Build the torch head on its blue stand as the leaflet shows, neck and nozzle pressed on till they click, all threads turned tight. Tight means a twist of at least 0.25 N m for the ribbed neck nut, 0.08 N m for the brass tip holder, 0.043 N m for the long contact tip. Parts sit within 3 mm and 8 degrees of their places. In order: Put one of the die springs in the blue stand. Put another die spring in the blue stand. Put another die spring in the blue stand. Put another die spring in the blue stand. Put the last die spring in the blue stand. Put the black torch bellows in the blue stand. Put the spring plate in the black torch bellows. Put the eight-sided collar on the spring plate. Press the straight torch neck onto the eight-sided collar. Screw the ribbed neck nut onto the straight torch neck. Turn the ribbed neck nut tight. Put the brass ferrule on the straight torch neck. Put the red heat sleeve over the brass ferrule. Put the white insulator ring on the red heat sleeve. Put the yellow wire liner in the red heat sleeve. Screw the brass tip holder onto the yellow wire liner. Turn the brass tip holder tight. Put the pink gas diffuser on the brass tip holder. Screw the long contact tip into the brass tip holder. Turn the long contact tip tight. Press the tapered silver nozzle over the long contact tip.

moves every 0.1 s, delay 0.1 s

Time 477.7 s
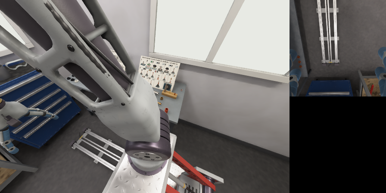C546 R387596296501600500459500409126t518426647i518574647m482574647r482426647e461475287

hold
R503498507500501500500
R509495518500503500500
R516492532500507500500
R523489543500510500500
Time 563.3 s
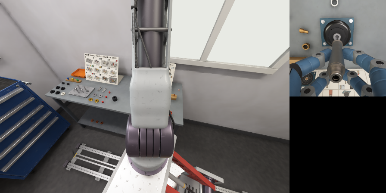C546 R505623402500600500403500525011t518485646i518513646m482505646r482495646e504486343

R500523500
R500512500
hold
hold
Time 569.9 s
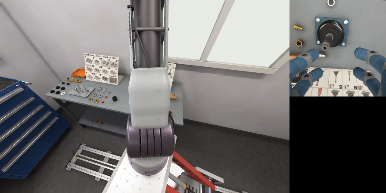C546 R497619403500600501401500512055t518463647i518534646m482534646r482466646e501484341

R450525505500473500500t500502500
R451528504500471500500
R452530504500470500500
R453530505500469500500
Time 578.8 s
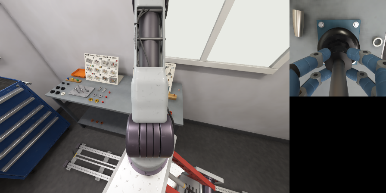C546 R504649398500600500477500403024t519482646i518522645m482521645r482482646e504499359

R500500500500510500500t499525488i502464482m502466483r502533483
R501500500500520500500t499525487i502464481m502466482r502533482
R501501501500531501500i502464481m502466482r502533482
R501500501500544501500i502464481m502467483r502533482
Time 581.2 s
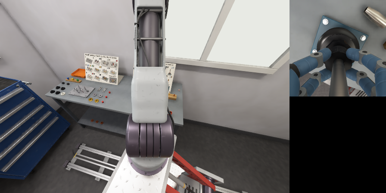C546 R504650397500600500600500506022t519483645i518521645m482520645r482483645e504500359

R501500501500561500500i503465482m503467483r503532483
R501500501500561500500i503465482m503467483r503532483
R501500501500560500500i503464481m503467483r503532483
R501500501501551500500i503464481m503467483r503532483
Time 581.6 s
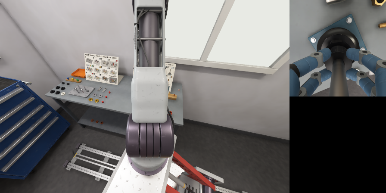C546 R504650397500600500568500427022t519483645i518521645m482520645r482483645e504500359

R501500501501538500500i503465482m503467483r503532483
R501500500500521500500i503465482m503467483r503532483
R500500500500508500500i503465482m503467483r503532483
Ri503465482m503467483r503532483
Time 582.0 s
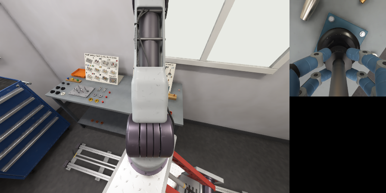C546 R504650398500600500517500401022t519483645i518521645m482520645r482483645e504500359

Ri503465482m503467483r503532483
Rt499519492i503473488m503474489r503525489
Rt499506498i501490497m501491497r501509497
R501500500500499500500t500499500i500500501m500500501r500500501
R501501500500498500500i500501500m500501500r500500499
R500501500500498500500r500500499
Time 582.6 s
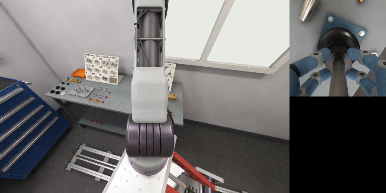C546 R504650398500600500517500402025t520481646i518523646m482521646r482481646e504500359

R500501500500497500500t500500499i500500499m500500499r500500499
R500501500500493500500t500497500i500502500m500502500r500498500
R500501500500480500500t499493500i500505500m500505500r500493500
R500500500500466500500t499492501i500506501m500507501r500492501
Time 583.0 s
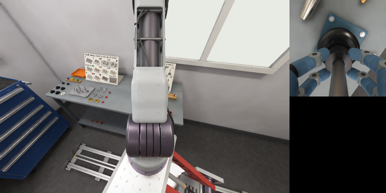C546 R504650398500600500526500404030t520479646i518525646m482524646r482478646e504500360

R500500500500452499500t499495501i500504501m500505501r500494501
R500500499500444499500i500501501m500501501r500498501
R500500499500440500500i500499500
R500499499500439500500i500498500
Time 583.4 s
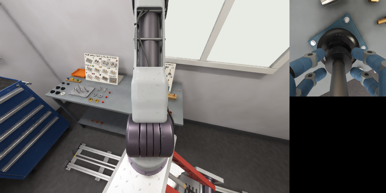C546 R504650397500600500583500444041t519472647i518530647m482529647r482472647e504500359

R500500499500439499500i500498500m500499500
R500500499500439499500
R501500500500439500500
R501500500500439500500
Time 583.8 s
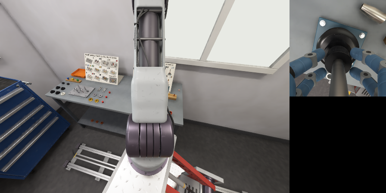C546 R504650397500600500598500518039t519472647i518528646m482528647r482472647e503500359

R501500500500439500500
R501500500500439499500
R501500500500439499500
R500500500500439500500
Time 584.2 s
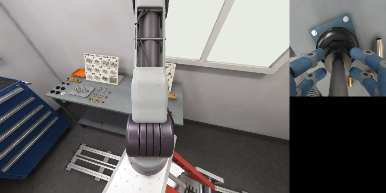C546 R505650397500600500539500592039t519472647i518528647m482528647r482472647e504500359

R501500500500439500500
R501500501500439499500
R500500501500439499500
R500500501500439499500
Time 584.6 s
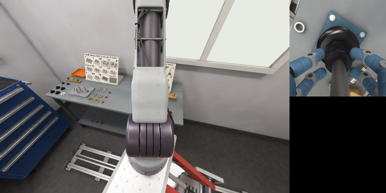C546 R505650397500600500463500593039t519472647i518528647m482528647r482472647e504500359

R500500501500439500500
R500500501500439500500
R500500500500439499500
R500500500500439499500
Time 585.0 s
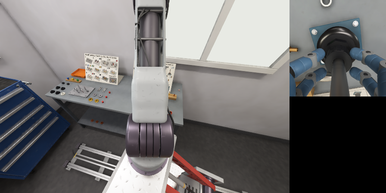C546 R505650398500600500405500531039t519472647i518528647m482528647r482472647e504500359

R499500501500439499500
R499500501500439499500
R499500500500439499500
R499500500500441500500
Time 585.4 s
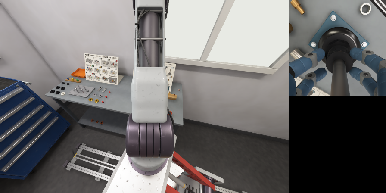C546 R505650398500600500416500446039t519472647i518528647m482528647r482472647e504500360

R499500500500450500500
R500500500500462499500
R500500500500478499500
R500500500500492500500
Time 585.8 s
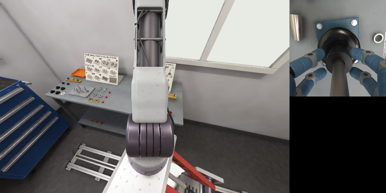C546 R504650398500600500473500404039t519472647i518528647m482528647r482472647e504500360

hold
hold
R500500499t500502500i500498500m500498500r500502500
R500500499500501500500t500505500i500495500m500495500r500506500
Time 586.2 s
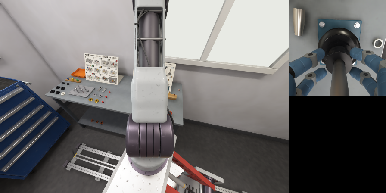C546 R504650398500600500480500402039t519472647i518527647m482528647r482472647e504500360

R499500499500502500500t500505500m500495500
R499499499500502500500t500505500i500495500m500495500r500506500
R500499499500503500500t500505500i500495500m500495500r500506500
R500500499500505500500t500500499i500501500m500495500r500506500
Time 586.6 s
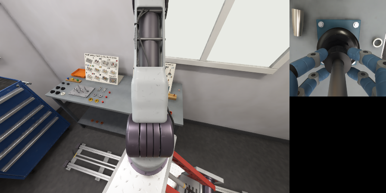C546 R504650397500600500478500402030t519477647i518523647m482523647r482478647e504500359

R500500500500510500500t500505498i500493498m500493498r500508497
R500500500500516500500t500515495i500479492m500479492r500521491
R500500500500526500500t500521492i500471487m500472487r500528486
R500500500500537501500
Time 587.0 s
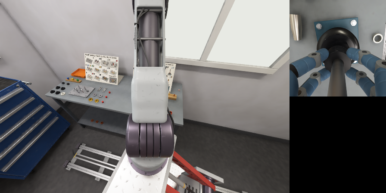C546 R504650397500600500465500406025t519480646i518521646m482520647r482481647e504500359

R500500500500548501500i500473488m500475488
R501499500500555501500i500474489r500526488
R500499500500559500500t499519492i500472487m500473487r500528487
R500499500500560500500t499521491i500468485m500470485r500531485
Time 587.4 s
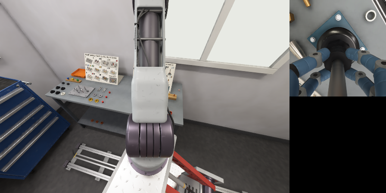C546 R504650397500600500415500447023t519481646i518520646m482519646r482481646e504500359

R501499500500560501500t499524489i500465482m500467482r500535481
R501499500500560501500t499525488i500464481m500465481r500536480
R500499499500560501500
R500499499500559501500
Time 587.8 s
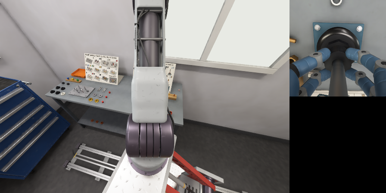C546 R505650397500600500405500530022t519482646i518520646m482519646r482482646e504500360

R500499499500559501500
R500499500500560500500
R500499500500560500500
R500499499501560500500
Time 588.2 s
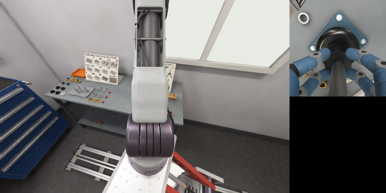C546 R505650397500600500461500592022t520482646i518520646m482519646r482482646e504500360

R500499499501560501500
R500499500500560501500
R500499500500560501500
R500499500500559500500
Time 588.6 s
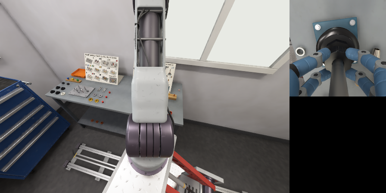C546 R505650397500600500545500589022t520482645i518520646m482518646r482482646e504500360

R500499500500559500500
R500499500500560500500
R500499500500560500500
R500499500500560500500
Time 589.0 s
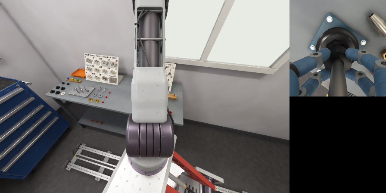C546 R504650397500600500597500524022t520482646i518520646m482518646r482482646e504500360

R500499500501560500500
R500499500501560500500
R500499500500560501500
R500499500500558501500
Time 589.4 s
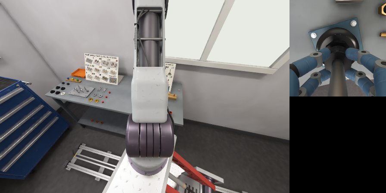C546 R504650397500600500581500442022t520482646i518520646m482518646r482482646e504500360

R500499500500549500500
R500499500500538500500
R500499500500522500500t498521490i501467483m501468483r501532483
Rt498516494i501474489m501475489r501525489
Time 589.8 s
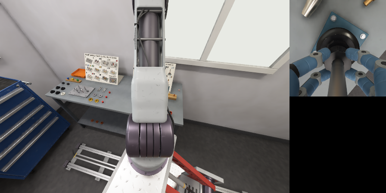C546 R504650397500600500524500403022t520482646i518520646m482518646r482482646e504500360

R500499499500501500500i501473488m501475488r501525488
Ri501473488m501475488r501525488
Rt499513495i501480492m501481492r501520492
Rt500505498i500493498m500493498r500507498
R500499500500499500500t500500499i500501500m500501500r500501500
Rt500500499r500501500
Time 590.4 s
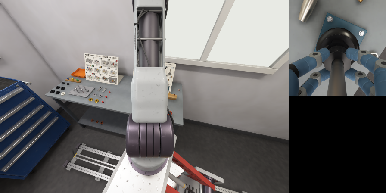C546 R504650397500600500517500401024t519480646i518520646m482519646r482481646e504500360

R500500500500498500500t499500500m500501500r500500499
R500500500500496500500i500500499
R500500500500493500500t500498500i500502499m500502499r500498499
R500500500500481500500t500494500i500506500m500507500r500494500
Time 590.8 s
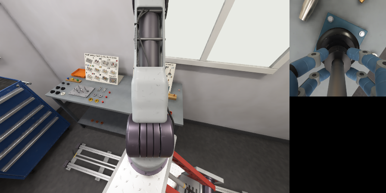C546 R504650397500600500520500402028t519478646i518523646m482521646r482479646e504500360

R500500499500466500500t500493500i500507501m500508500r500493500
R501500499500452499500t499495500i500504500r500495500
R501500500500443499500t499499500i500500501m500502500r500498500
R500500500500440500500i500499500m500499500
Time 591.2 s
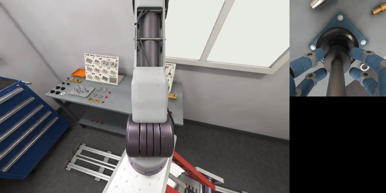C546 R504650397500600500561500420041t519472646i518529646m482528646r482473646e504500359

R500500500500439500500
R500500500500439499500
R500500500500439499500
R501500500500439500500
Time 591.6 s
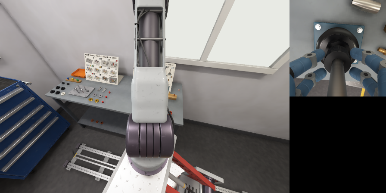C546 R504650397500600500600500496040t518472646i518528646m482528646r482472646e504500359

R501500500500439500500
R500500500500439499500
R500500500500439499500
R500500501500439500500
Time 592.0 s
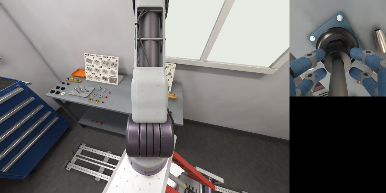C546 R505650397500600500567500575040t518472646i518528646m482527646r482472646e504500359

R500500501500439500500
R500500500500439499500
R500500500500439499500
R500500501500439499500
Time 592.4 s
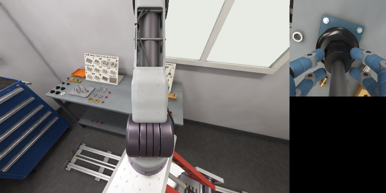C546 R505650397500600500485500599040t518472646i518528646m482527646r482472646e504500360

R500500501500439500500
R500500500500439500500
R500500500500439499500
R499500500500439499500
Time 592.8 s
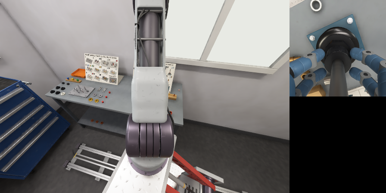C546 R505650397500600500414499551040t518472646i518528646m482527646r482472646e504500360

R499500500500439499500
R500500500500439499500
R500500500500439499500
R500500500500439500500
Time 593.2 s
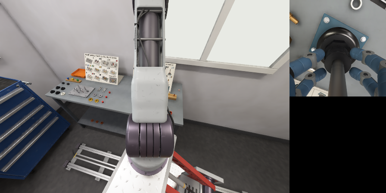C546 R504650397500600500406500466040t518472646i518528646m482527646r482472646e504500360

R500500499500441500500
R500500499500450499500
R500500500500462499500
R500500500500478500500
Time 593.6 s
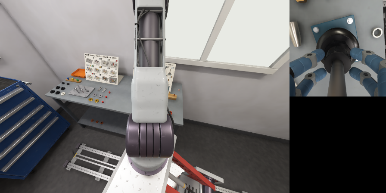C546 R504650397500600500461500408040t518472646i518528646m482527646r482472646e504500360

hold
hold
hold
R499499500t500503500i500497500m500497500r500503500
R499499500500501500500t500504500i500495500m500496500r500504500
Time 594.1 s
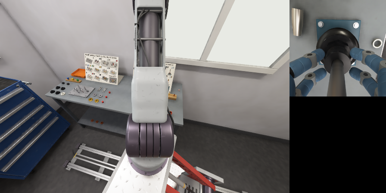C546 R504650397500600500480500402040t518472646i518528646m482527646r482472646e504500360

R500500501500502500500t500504500m500496500r500504500
R500500501500502500500t500504500i500496500m500496500r500504500
R500500500500503500500t500504500i500496500m500496500r500504500
R500500500500505500500t500499500i500501500m500496500r500504500
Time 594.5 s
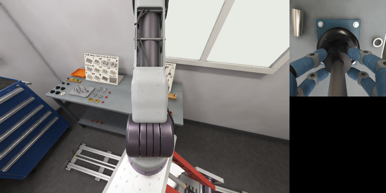C546 R504650397500600500478500402031t518476646i518523646m482523646r482477646e504500359

R500500500500510500500i500501500m500501500r500504500
R500500500500516500500t500505499i500493498m500494498r500505499
R500500500500526500500t500514496i500480494m500482494r500517494
R500500500500537500500t500518494i500474490m500476491r500522491
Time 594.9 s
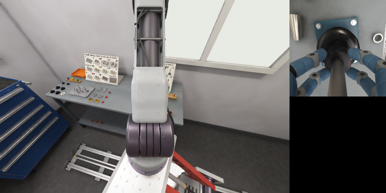C546 R504650397500600500460500408028t518478646i518522646m482520646r482480646e504500359

R500500500500548500500t500519493i500472488m500475489r500526488
R500500500500555501500
R501500500500559501500t500519492i500472487m500475488r500527487
R501499500500560501500t499521491i500469485m500472487r500530485
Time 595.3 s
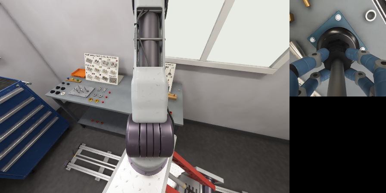C546 R504650397500600500410500456024t519480646i518520646m482518645r482482646e504500360

R501499500500560501500t499523489i500465482m500468483r500533482
R500499500500560501500t499524488i500464480m500467482r500534481
R500499500500560500500
R500499499500560500500t499524489
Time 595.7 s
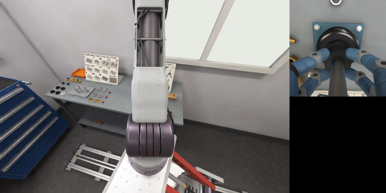C546 R504650398500600500405500530023t519480645i518520646m482518645r482482645e504500360

R500499499500559501500
R500499499500559501500
R500499500500560501500
R500499500500560501500
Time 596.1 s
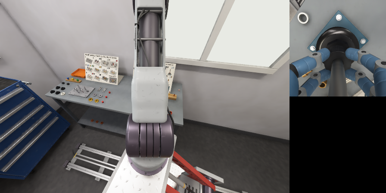C546 R505650397500600500461500592023t519481645i518520646m482518645r482482645e504500360

R499499500500560500500
R499499500500560500500
R499499500501560500500
R499499500501560501500
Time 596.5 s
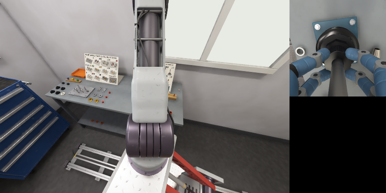C546 R505650397500600500545500589023t519481645i518520646m482518645r482482645e504500360

R499499500500560501500
R499499500500560501500
R499499500500560500500
R499499501500560500500
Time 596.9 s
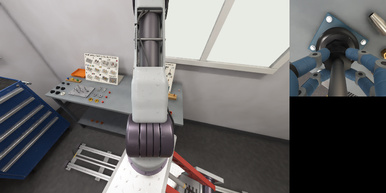C546 R504650397500600500597500524023t519481645i518520646m482518645r482482645e504500360

R499499501501559500500
R500499501501560500500
R500499501500560501500
R500499501500558501500
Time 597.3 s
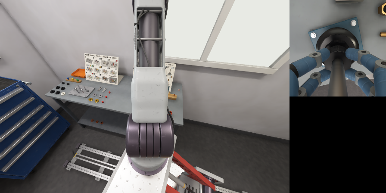C546 R504650397500600500581500442023t519481645i518520646m482518645r482482645e503500360

R500499501500550500500
R500499500500538500500
R500499500501522500500t499521491i501467484m501470485r501530485
Rt499518492i501470486m501474488r501527487
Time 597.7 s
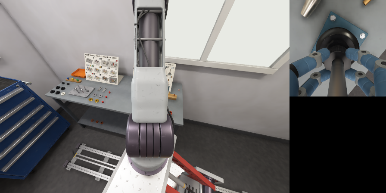C546 R504650397500600500523500403023t519481645i518520646m482518645r482482645e504500360

R500499500500501500500t499516493i501474488m501477490r501524489
Rt499518493i501472487m501475489r501526488
Rt499516493i501474488m501477490r501524489
Ri502473488m502477490r502524489
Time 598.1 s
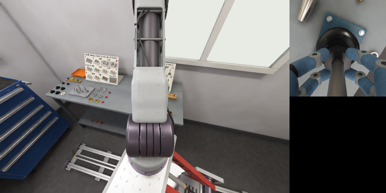C546 R504650397500600500516500401024t519480645i518520646m482518645r482482645e504500360

Ri502473488m502477490r502524489
Ri502474488m502477490r502524489
Ri502474488m502477490r502524489
R500498500i502474488m502477490r502524489
Ri502474488m502477490r502524489
Ri502474488m502477490r502524489
Ri502474488m502477490r502524489
Rt499509497i501486495m501488496r501513495
R500499501500499500500t500500499i500499500m500499500r500501500
Rt500499500i500501500m500501500r500499500
R500499500500499500500
R500499500500497500500t500499500
R500499500500496500500i500500499m500500499r500499500
